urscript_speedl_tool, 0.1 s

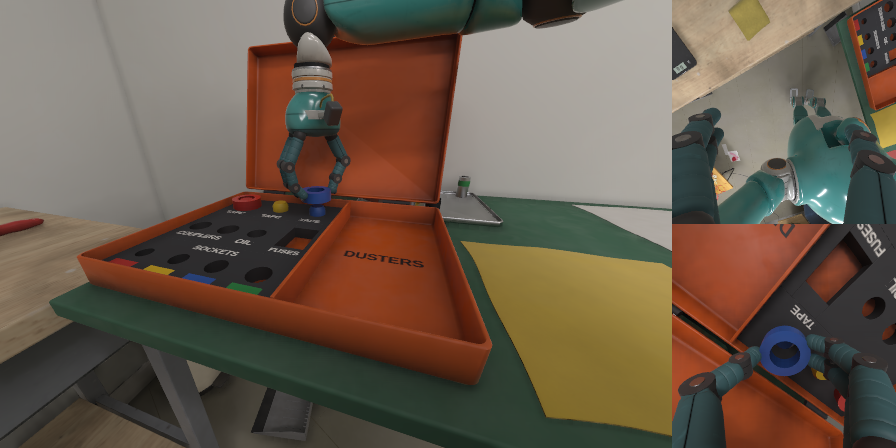R -35 97 394, 0 100 1, -87 0 -49, 45, tips 0 -31 145, 12 30 146, -12 32 146. L -295 -283 -119, 0 100 0, 73 0 68, 126, tips 0 75 145, 12 -74 147, -12 -74 147. Base. Head -43 23. Camera 1070, 0 39 92, 100 0 0

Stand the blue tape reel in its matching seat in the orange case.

speedl(in_tool([-0.001, 0.000, 0.011, 0.00, 0.00, 0.00]), a=5) # right
rq_move(194) # right
set_thumb([0.000, 0.000, 0.000]) # right
set_index([0.000, 0.000, 0.000]) # right
set_middle([0.000, 0.000, 0.000]) # right
speedl(in_tool([0.000, 0.000, 0.000, 0.00, 0.00, 0.00]), a=5) # left
rq_move(0) # left
set_thumb([0.000, 0.000, 0.000]) # left
set_index([0.000, 0.000, 0.000]) # left
set_middle([0.000, 0.000, 0.000]) # left
set_base([0.000, 0.000, 0.00])
set_head([0.00, 0.00])
